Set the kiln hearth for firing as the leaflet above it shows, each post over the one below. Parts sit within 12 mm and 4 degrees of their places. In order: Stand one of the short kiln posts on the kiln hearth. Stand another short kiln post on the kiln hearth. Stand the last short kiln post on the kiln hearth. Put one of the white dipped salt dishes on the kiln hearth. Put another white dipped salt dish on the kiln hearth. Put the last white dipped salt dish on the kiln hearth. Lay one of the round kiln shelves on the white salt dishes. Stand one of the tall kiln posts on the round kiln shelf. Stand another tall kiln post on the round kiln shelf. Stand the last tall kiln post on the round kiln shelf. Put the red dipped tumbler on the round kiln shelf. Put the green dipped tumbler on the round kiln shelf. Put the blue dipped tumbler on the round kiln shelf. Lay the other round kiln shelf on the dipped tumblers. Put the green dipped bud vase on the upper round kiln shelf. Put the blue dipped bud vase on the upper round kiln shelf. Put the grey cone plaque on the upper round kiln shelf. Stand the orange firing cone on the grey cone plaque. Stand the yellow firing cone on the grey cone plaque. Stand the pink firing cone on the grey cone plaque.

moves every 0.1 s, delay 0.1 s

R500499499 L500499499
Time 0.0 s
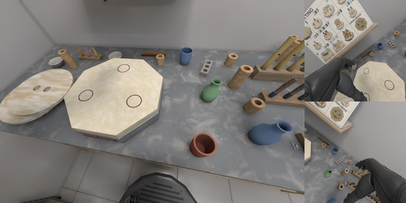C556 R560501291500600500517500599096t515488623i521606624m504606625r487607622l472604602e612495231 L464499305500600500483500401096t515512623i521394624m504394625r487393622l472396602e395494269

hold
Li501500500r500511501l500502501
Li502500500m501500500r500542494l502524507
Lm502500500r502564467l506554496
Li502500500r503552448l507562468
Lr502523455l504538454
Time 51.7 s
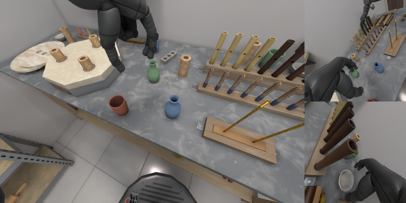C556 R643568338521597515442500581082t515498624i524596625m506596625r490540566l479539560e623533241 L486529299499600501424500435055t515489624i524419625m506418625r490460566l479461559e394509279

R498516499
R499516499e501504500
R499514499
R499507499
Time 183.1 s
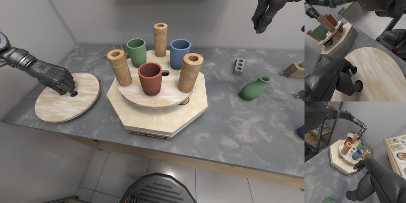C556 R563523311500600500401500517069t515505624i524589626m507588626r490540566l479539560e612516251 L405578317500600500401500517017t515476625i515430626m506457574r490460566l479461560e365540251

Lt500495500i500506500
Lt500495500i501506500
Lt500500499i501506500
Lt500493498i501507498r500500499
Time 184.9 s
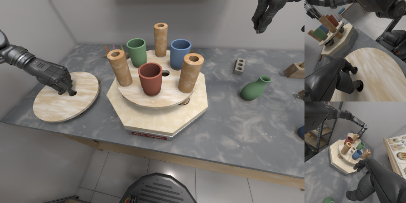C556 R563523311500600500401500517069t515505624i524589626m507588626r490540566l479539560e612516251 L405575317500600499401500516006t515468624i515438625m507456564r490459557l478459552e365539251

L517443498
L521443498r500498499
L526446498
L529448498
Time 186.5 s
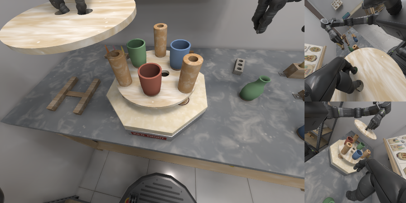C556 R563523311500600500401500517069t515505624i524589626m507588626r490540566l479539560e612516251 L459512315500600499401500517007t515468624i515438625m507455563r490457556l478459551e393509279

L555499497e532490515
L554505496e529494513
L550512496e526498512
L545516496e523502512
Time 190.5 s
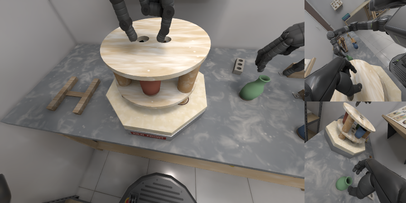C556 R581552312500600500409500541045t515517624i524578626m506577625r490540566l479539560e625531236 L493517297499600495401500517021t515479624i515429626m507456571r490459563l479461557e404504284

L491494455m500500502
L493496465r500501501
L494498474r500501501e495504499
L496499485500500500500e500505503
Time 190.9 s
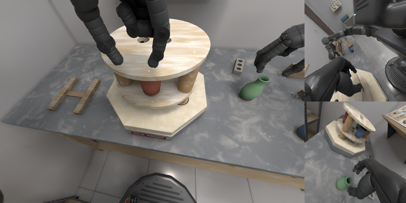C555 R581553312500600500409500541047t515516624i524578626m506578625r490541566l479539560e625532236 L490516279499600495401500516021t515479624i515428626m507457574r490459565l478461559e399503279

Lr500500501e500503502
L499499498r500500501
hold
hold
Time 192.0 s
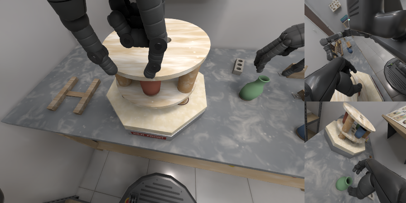C555 R581552312500600500409500541047t515516624i524578626m506578625r490541566l479539560e625531236 L489516275499600495401500516021t515479624i515428626m507456574r490460566l478461559e398504280

R498512499501501499500t500505500i500494500m500495500
R499517499m500495500
R499517499t500504500i500494500m500495500
R499516499t500504500i500494500m500495500
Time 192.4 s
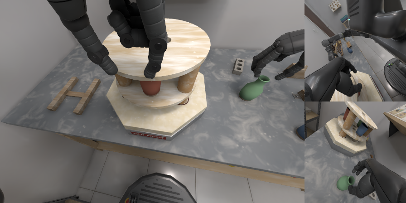C555 R581558312501600500409500542038t515520624i524573626m506573625r490541566l479539560e626533235 L489516275499600495401500516021t515479624i515428626m507456574r490460566l478461559e398504280

R499514499t500504500i500494500m500495500
R500509499t500504500i500494500m500495500
Rt500504500i500494500m500495500
Rt500505500i500494500m500495500
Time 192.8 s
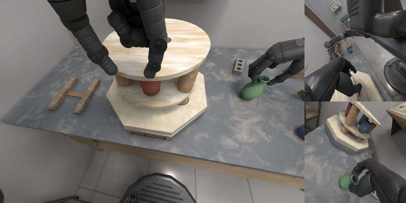C555 R581563312501600500409501542026t515525625i524565626m506567625r490541566l479539560e626536234 L489516275499600495401500516021t515479624i515428626m507456574r490460566l478461559e398504280

Rt500505500i500494500m500495500
Rt500505500i500493500m500495500
Rt500500499i500499499m500495500
Rt500503499i499496498m500499499
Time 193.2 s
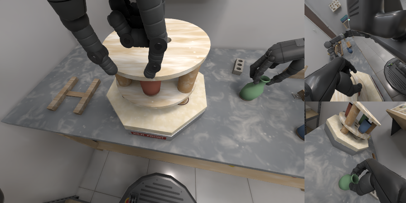C555 R581563312501600501409500542019t515528625i524560627m506562626r490541566l479539560e627536234 L489516275499600495401500516021t515479624i515428626m507456574r490460566l478461559e398504280

Rt501508498i499495498m500499499r500500499l500500499
Rt501513497i499493498m500498498r500500497l500500497
Rt501511498i499495499l501500497
Ri499494499m500497499r500500497
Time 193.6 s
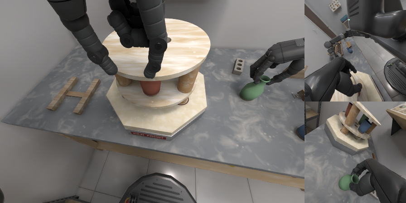C555 R581563312501600500409500542017t515528624i524560626m506561625r490540564l478539558e626536234 L489516275499600495401500516021t515479624i515428626m507456574r490460566l478461559e398504280

Rr500500497l501501498
Ri499493498m500496499l501500498
hold
Rt502510498r500500497l500500498
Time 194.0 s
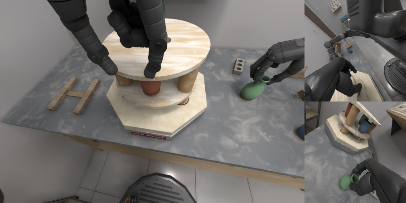C555 R581563312501600501409500542017t514529625i525559626m506561625r490540561l479540555e626536234 L489516275499600495401500516021t515479624i515428626m507456574r490460566l478461559e398504280

Rt502511497i498494498l500500498
R499497499l500500498
R498488500t503512497r500501498l500501498
R496475501m500496498e496489507
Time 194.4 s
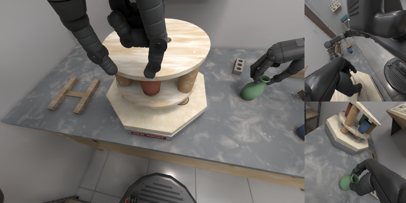C555 R581562312501600500409501542017t514529624i524560626m506561625r490540558l479540553e626536234 L489516275499600495401500516021t515479624i515428626m507456574r490460566l478461559e398504280

R492461504e492481513
R487452506500500500500i499493498r499501499l500501499 L499499499
R479446508t502513496i499492497
R475447509r500501499
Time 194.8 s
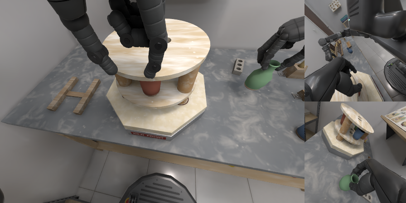C555 R578550313500600501409500542017t515529625i524560626m506561625r490541557l479541552e624530238 L489516275499600495401500516021t515479624i515428626m507456574r490460566l478461559e398504280

R471448510r500502499
R468449509t502512497e475470525
R465450508e471467523
R463452506
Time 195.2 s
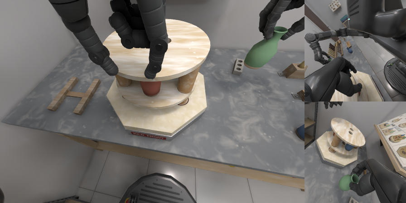C555 R566527318501600500409500542016t515529624i525560626m506561625r490543556l478542551e615520248 L489516275499600495401500516021t515479624i515428626m507456574r490460566l478461559e398504280

R459455505
R457457505
R454461503
R451466501e462474515
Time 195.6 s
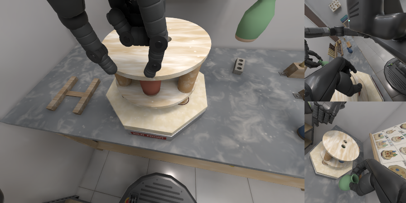C556 R552511320501600500409501542016t515529624i525559626m506561625r490543556l478542551e602507256 L489515275499600495401500516021t515479624i515428626m507456574r490460566l478461559e398503279

R448471500e462476512
R445476500e460479512
R445486500e464487511
R448496500e469492511
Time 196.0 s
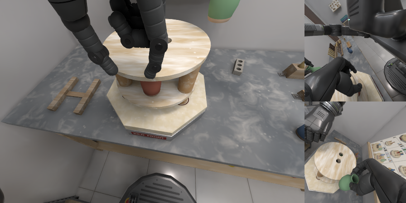C555 R532499321501600500409501542016t515529624i525559626m506561625r490543556l478542551e587498261 L489516275499600495401500516021t515479624i515428626m507456574r490460566l478461559e398504280

R459504500500500501500e480498508
R472509499
R487508499
hold
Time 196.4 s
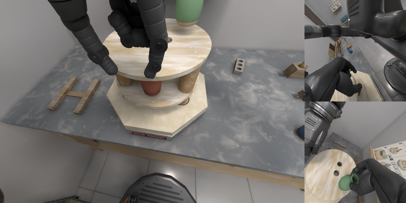C556 R514501321501600500409500542016t515529624i525559626m506561625r490543556l478542551e578495264 L489516275500600495401500516021t515479624i515428626m507456574r490460566l478461559e398503279

hold
hold
hold
hold
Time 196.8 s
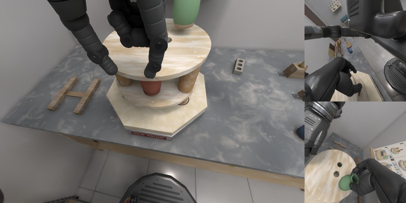C556 R513501321500600500409500542016t515529624i525559626m506561625r490543556l478542551e578496265 L489516275500600495401500516021t515479624i515428626m507456574r490460566l478461559e398503279

hold
R502499498
hold
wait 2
R501502499500500501500
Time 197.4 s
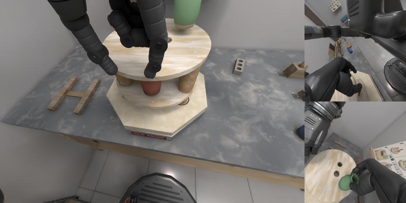C556 R513501321500600500409500542016t515529624i525559626m506561625r490543556l478542551e578496265 L489516275500600495401500516021t515479624i515428626m507456574r490460566l478461559e398503279

R501505498500500502500t503513497m500495498
R501508498500500502500
R501508498500500502500
R500505499
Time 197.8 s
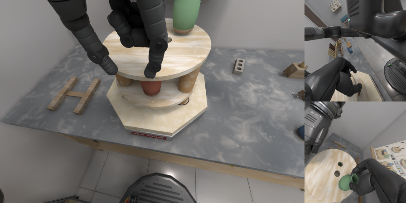C556 R513504320498600500409498542016t516529624i525560626m507561625r490543556l478542551e581498265 L489516275500600495401500516021t515479624i515428626m507456574r490460566l478461559e398503279

hold
hold
hold
R501499498t501506499i499496499m500498499 L499495489t500499500
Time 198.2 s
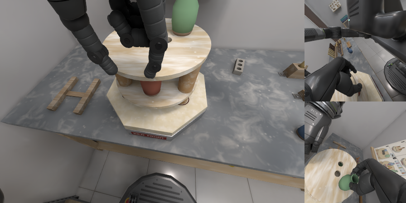C556 R513505320497600500409497542016t516529624i525560626m507561625r490543556l478542551e582499265 L489516275500600495401500516021t515479624i515428626m507456574r490460566l478461559e398503279

Rt499500500i500499500m500499500 L497492480
R501499498t500499500i500501500m500501500 L495488471e499498498
Rt500499500i500502500m500502500 L495488468e501499500
Rt501498500i500503500m500503500 L495489470e503500502
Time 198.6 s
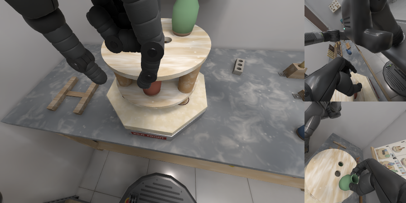C555 R513505320497600500409497542019t515527625i525561626m507562625r490543556l478542551e582499265 L488513267500600495401500516020t515478624i515428626m507456574r490460566l478461559e398502278

R500498500t501498500i500503500m500503500 L496490475e504500503
R500490499t500493500i499511500m500509500r500498503l500500502 L497492481e503499502
R500483498t499488499i499515499m500513500r500499503l500499503 L499495489e502499501
R500485498i499513499m500512500r500498507l501497504
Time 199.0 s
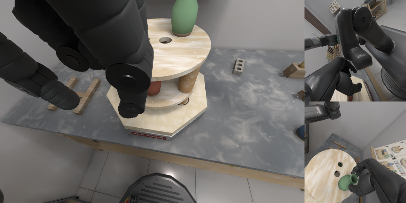C555 R513504321497600500409498542026t516524625i525565626m507566625r490543556l478542551e581498265 L487510259500600495401500516020t515478624i515428626m507456574r490460566l478461559e399502279

R500493499t500495500r500500504l501498505
Rt500499500r500499502l500500503
Rr500500502l500500503
hold
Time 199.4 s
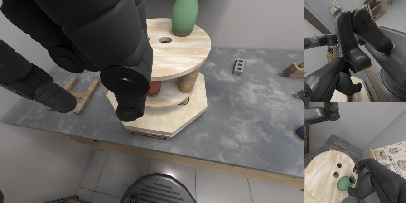C556 R513501321497600500409498542048t515515624i524578625m507578625r490541562l478540557e579497265 L487509258500600495401500516020t515478624i515428626m507456574r490460566l478461559e399502279

Rr500500502 L500499498
Rr500500502l501500502
L501499498
hold
Rr500499501
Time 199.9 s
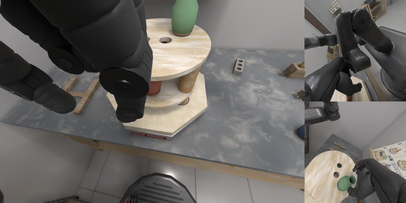C555 R513501321497600500409498542048t515515624i524578625m507578625r490541565l479539560e579497265 L487509258500600495401500516020t515478624i515428626m507456574r490460566l478461559e399502279

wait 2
R505489497501500500500 L498501500500497500500t500499500i500501500
R511481493501500501500 L496502502500494500500
R524480485502500502500 L493503504501492500500
R538489479501500503500e533503484 L491504506501492500500
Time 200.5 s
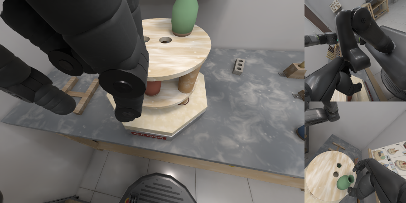C556 R514498320497600501409497542048t515515624i524578625m507578625r490540566l479539560e579495264 L486510258500600495401500514020t515477624i515429626m507456574r490460566l478461559e398502278

R548500475501500503500e546511479 L490505507500492501500
R552509474501500502500e550519477 L488506509500491501500
R551515473501500502500e550524475 L484507512501490500500
R550519473501500502500e546525474 L478510515501488500500
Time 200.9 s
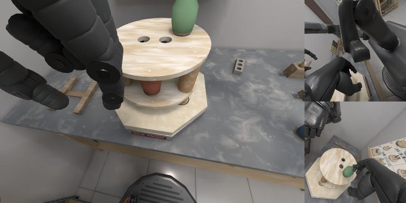C555 R532496311493600503410493542048t515515624i524578625m507578625r490540566l479539560e596499256 L481512262500600495400500501019t515477624i515429626m507456574r490460566l478461559e392504275

R548522474501500502500e543529472 L472513520501484501500
R547524475501499502500e539529470 L466517524501481501500
R546525476501499502500e534528469 L464517526502481501500
R546526476501500502500e531529467 L463518526502481501500
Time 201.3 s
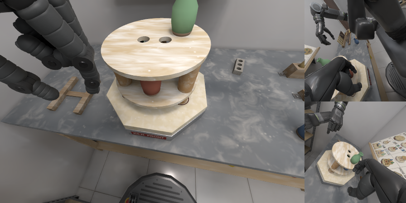C555 R549504303490599505410489542048t515515624i524578625m507578625r490540566l479539560e614510245 L473517268500600496401499483019t515477624i515429626m507456574r490460566l478461559e382511269

R545528477e527529466 L464518526501481501500
R546530477500500502500e524529464 L465517526501480500500
R544531478501500502500e521529462 L469515523502481501500
R544532477501500502500e518527460 L473513520502482501500
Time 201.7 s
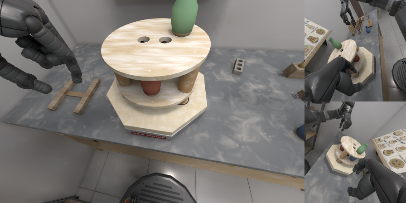C555 R570517293487599506410486541048t515515624i524578625m507578625r490540566l479539560e626522230 L456525281501600498411500455019t515477624i515429626m507456574r490460566l478461559e371522260

R543532477501500501500e513524459 L481509513501485501500
R543534478501500502500e510522459 L488505508501489500500
R542535479 L495501503501494500500
R542536479501500502500
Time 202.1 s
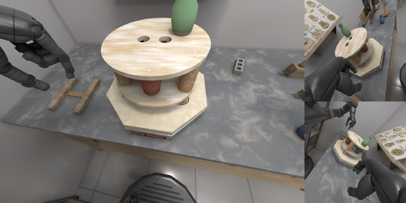C556 R587530284484598508411482541048t515515624i524578625m507578625r490540566l479539560e632532214 L448529287500600499422500437019t515477624i515429626m507456574r490460566l478461559e368526254

R539535480
R536534482501500502500
R528528486
R520521490501500502500
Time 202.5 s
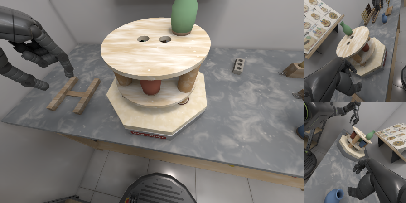C555 R603545277481598509411479541048t515515624i524578625m507578625r490540566l479539560e633539199 L447529287500600500424500435019t515477624i515429626m507456574r490460566l478461559e367526254

R511511494
hold
hold
hold
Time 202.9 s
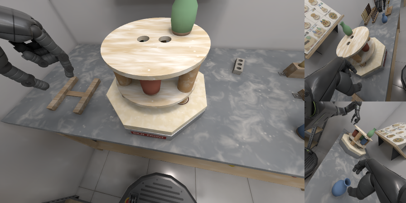C555 R609551274479597510412477541048t515515624i524578625m507578625r490540566l479539560e632540194 L447529287500600500424500435019t515477624i515429626m507456574r490460566l478461559e367526254

hold
hold
R498498500 L499500500
R497498500
hold
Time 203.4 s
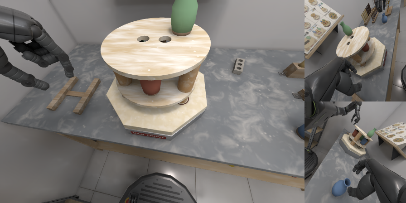C555 R609551274479597510412477541048t515515624i524578625m507578625r490540566l479539560e632540194 L447529287500600500424500435019t515477624i515429626m507456574r490460566l478461559e367526254

L499499499
hold
hold
R499506499t500505500i500495500m500495500
R499514498
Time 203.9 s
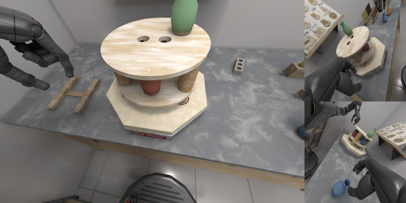C556 R608551275480597510412477541048t515515624i524578625m507578625r490540566l479539560e633540194 L447530287500600500424500435019t515477624i515429626m507456574r490460566l478461559e367527254

R499519498t500505500m500495500
R499520498500499500500t500504500i500495500m500495500
R499520499t500504500m500495500
R499517499t500504500i500496500m500495500
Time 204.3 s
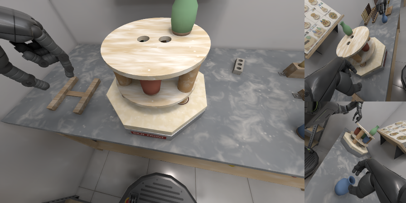C555 R608557274479597510411477540037t515521624i524573625m507572625r490540566l479539560e632541192 L447529287500600500424500435019t515477624i515429626m507456574r490460566l478461559e367527254

R499510499t500504500i500496500m500495500
Rt500504500i500496500m500495500 L499499499
Rt500504500i500496500m500495500
Rt500504500i500496500m500495500
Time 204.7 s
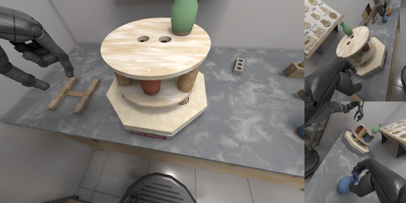C556 R608563274479597509411477540025t515526624i524567625m507565625r490540566l479539560e632541190 L447529287500600500424500435019t515477624i515429626m507456574r490460566l478461559e367527254

Rt500504500i500496500m500495500
Rt500499500i500496500m499500500
Ri500495500
Rt500503499i499500500m500497499
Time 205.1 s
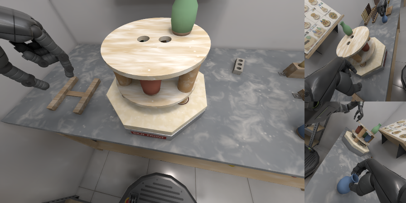C556 R608562274479597509411477540021t515527625i524563625m506563626r490540566l479539560e632541190 L447529287500600500424500435019t515477624i515429626m507456574r490460566l478461559e367527254

Rt500509498i499499499m500495498r500500499l500500499
Ri499500499r500500497l500500497
Rm500496499
Ri500497500r500500497
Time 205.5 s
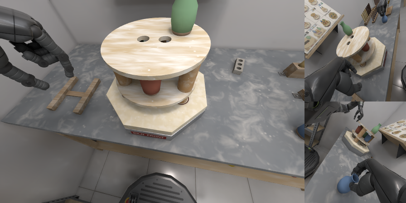C556 R608563274479597509411477540019t515529624i523563625m506562625r490540564l479539558e632541190 L447529287500600500424500435019t515477624i515429626m507456574r490460566l478461559e367527254

Rt500508498i500496499m500495498r500500497l501500497
hold
Rt501509498m500494498r500500497
Rr500500497l500501498
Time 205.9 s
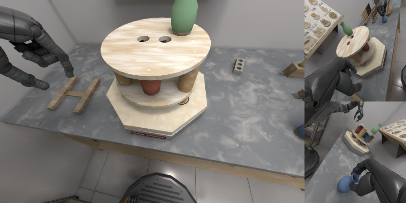C556 R608563274479597509411477540018t515529624i524562625m506561625r490540561l479539555e632541190 L447529287500600500424500435019t515477624i515429626m507456574r490460566l478461559e367527254

R500497499l500500498
R498489499500501499500
R495478499499502499500r500501498l500501498
R484466498499503499500
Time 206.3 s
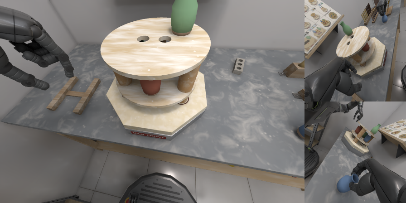C556 R608560274480598509411478541018t516529624i524562625m507561626r491540558l479539553e632541190 L447529287500600500424500435019t515477624i515429626m507456574r490460566l478461559e367527254

R474460497499504498500t500510498
R464457497499504498500t500512497m499494497r499501499l500501499
R459458497499503498500i499496499r499502499
R456460498499503499500t501512497
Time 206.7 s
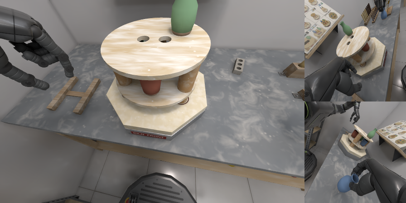C555 R597545273483598509413481546017t515529624i524562625m506561625r490541556l478541551e632540194 L447529287500600500424500435019t515477624i515429626m507456574r490460566l478461559e367527254

R455462499499503499500e501488525
R454464501499503499500e500485529
R452464502499503499500e498480532 Le500498498
R451466504499503499500e495477536
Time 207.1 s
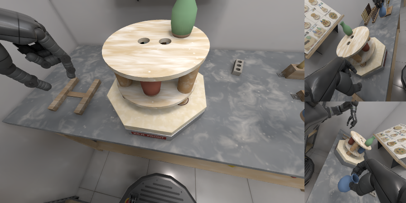C555 R579532274486599508415484549017t516529624i524562625m506561625r490542556l478542551e633537204 L447531288500600500424500435019t515477624i515429626m507456574r490460566l478461559e367527254

R451467506499503499500
R451468508499503499500
R451469510500503499500
R451470511500503500500
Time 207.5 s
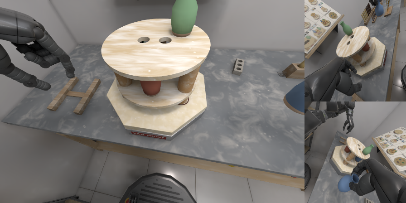C555 R560518276488599507416486553017t516529624i524562625m506561625r490542556l478542551e630526219 L447530288500600500424500435019t515477624i515429626m507456574r490460566l478461559e367527254

R451472513499503500500e477466537
R451472516e472464536
R451474519500502499500e469465533
R452476521500502499500
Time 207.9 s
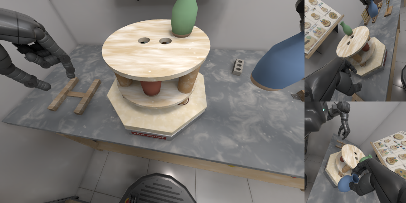C555 R543509281489599506418487556017t516529624i524562625m506561625r490542556l478542551e621513235 L447530288500600500424500435019t515477624i515429626m507456574r490460566l478461559e367527254

R453477523500503499500
R453479525
R454482527500502500500
R455484530500502500500e455477525
